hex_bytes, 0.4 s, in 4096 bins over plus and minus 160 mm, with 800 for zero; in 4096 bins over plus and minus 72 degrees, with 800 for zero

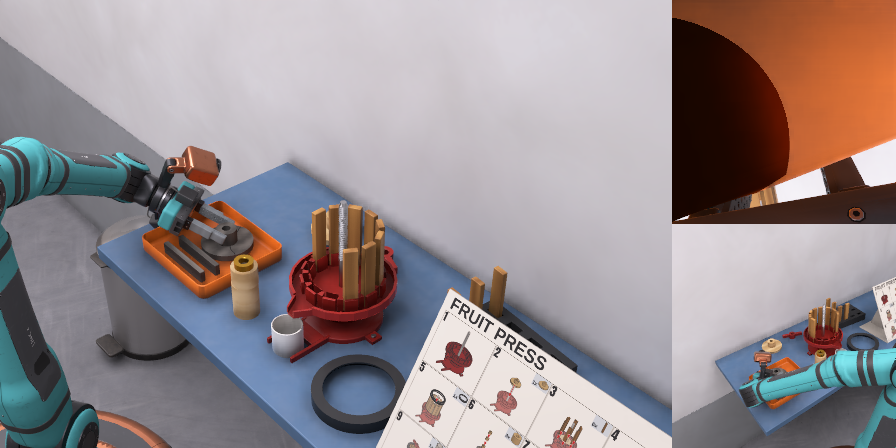R -228 1121 1531, 88 42 -22, 25 0 97, 40. Camera 1165, 0 59 81, 100 0 0

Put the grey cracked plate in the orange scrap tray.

8048037FB8008008007AB
